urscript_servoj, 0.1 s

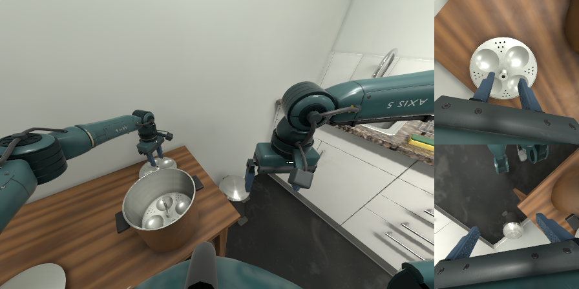R joints 125 47 -112 131 -69 79 -101, 323 -158 250, 1 1 -100, 4 100 1, 110. L joints 86 23 -102 48 -84 78 -87, 615 233 86, -1 1 -100, -94 35 1, 46. Torso joints 411. Base. Camera 116 -6 551, 79 -6 -62, -7 -100 0
servoj([2.1809, 0.8288, -1.9503, 2.2871, -1.2118, 1.3705, -1.7546]) # right
rq_move(0) # right
servoj([1.4923, 0.4045, -1.7770, 0.8294, -1.4641, 1.3612, -1.5098]) # left
rq_move(148) # left
set_torso([0.411])
set_base([0.000, 0.000, 0.0000])

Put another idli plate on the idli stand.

servoj([1.4698, 0.4000, -1.7804, 0.8217, -1.4744, 1.3330, -1.5098]) # left
